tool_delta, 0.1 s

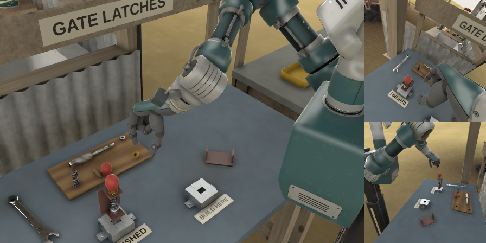R -63 549 619, -16 97 -20, -77 0 63, 24, tips 15 17 125, 16 70 125, 6 43 74, -10 40 66, -22 39 60. Base. Camera 837, 3 61 79, 100 -5 0

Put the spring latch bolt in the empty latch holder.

R483554529499508504497t500504500i500502500m500501501r500500500l500500500 B500500500
